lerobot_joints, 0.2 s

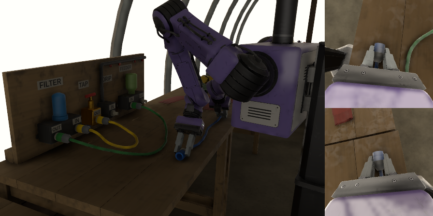R joints 109 58 44 129 -81 -118 13, 389 -352 22, 11 -63 -77, -98 -18 0, 29. L joints 125 -3 39 122 -36 -83 34, 295 163 23, -13 63 -76, 98 20 0, 28. Torso joints 720. Base. Camera -197 954 432, 57 -78 -26, -80 -59 1
{"right_j1.pos": 109.2, "right_j2.pos": 58.1, "right_j3.pos": 43.8, "right_j4.pos": 128.9, "right_j5.pos": -80.5, "right_j6.pos": -118.4, "right_j7.pos": 13.4, "right_grip.pos": 30, "left_j1.pos": 125.5, "left_j2.pos": -2.6, "left_j3.pos": 39.4, "left_j4.pos": 121.9, "left_j5.pos": -36.1, "left_j6.pos": -83.4, "left_j7.pos": 34.3, "left_grip.pos": 30, "t1.pos": 719.8, "forward.pos": 0.0, "left.pos": 0.0, "turn_left.pos": 0.0}

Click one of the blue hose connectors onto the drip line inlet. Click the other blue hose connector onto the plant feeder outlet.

{"right_j1.pos": 112.0, "right_j2.pos": 59.1, "right_j3.pos": 43.7, "right_j4.pos": 130.3, "right_j5.pos": -77.9, "right_j6.pos": -120.2, "right_j7.pos": 13.4, "right_grip.pos": 20, "left_j1.pos": 127.9, "left_j2.pos": -1.5, "left_j3.pos": 40.3, "left_j4.pos": 123.2, "left_j5.pos": -34.3, "left_j6.pos": -84.6, "left_j7.pos": 33.8, "left_grip.pos": 0, "t1.pos": 719.8, "forward.pos": 0.1, "left.pos": 0.0, "turn_left.pos": 0.0}
